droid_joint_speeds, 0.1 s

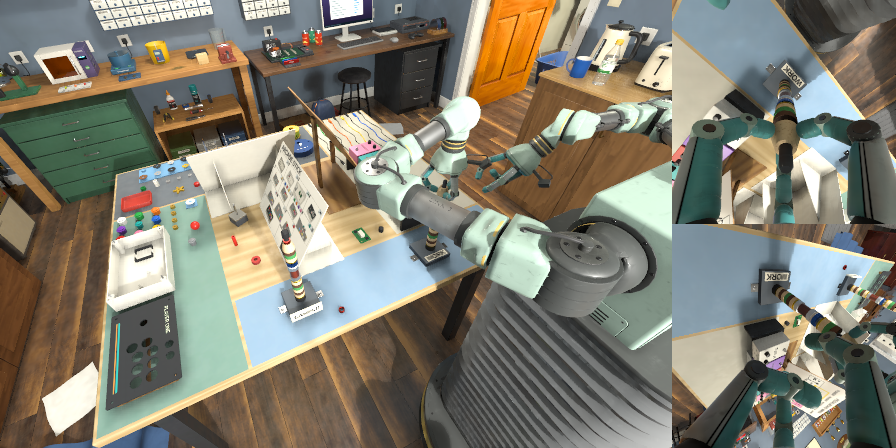R joints 82 50 -84 132 89 -63 37, 434 -67 258, 27 60 -75, 31 68 66, 50, tips 0 28 102, 31 17 147, -31 17 147. L joints 87 25 -77 106 135 -127 112, 462 77 264, 0 0 -100, -97 24 0, 26, tips 0 23 132, 18 -9 132, -17 -10 132. Torso joints 415. Base. Camera -76 629 857, 67 -26 -70, -42 -91 -5

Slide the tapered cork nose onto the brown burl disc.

[0.00, 0.00, 0.00, 0.00, 0.00, 0.00, 0.00, 0.65, 0.000, 0.000, 0.000, 0.000, 0.000, 0.000, 0.000, 0.000, 0.000, -0.03, 0.01, -0.01, 0.01, -0.04, 0.02, -0.02, 0.92, 0.000, 0.000, 0.000, 0.000, 0.000, 0.000, 0.000, 0.000, 0.000, 0.000, 0.000, 0.000, 0.00]
